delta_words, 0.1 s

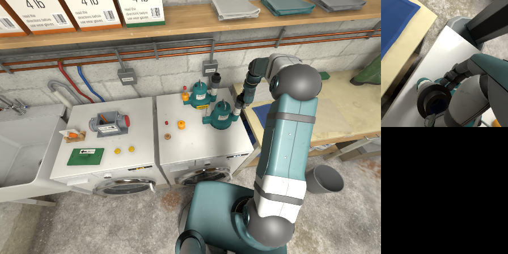R 315 653 611, 0 80 60, 0 60 -80, 57, tips 14 10 124, 21 81 126, 4 82 125. Base. Head 15 58. Camera 879, 0 85 53, 100 0 0

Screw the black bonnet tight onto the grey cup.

R down 2 away 2 tipaway 0 open 1t500499500i500501500m500501500 E499500
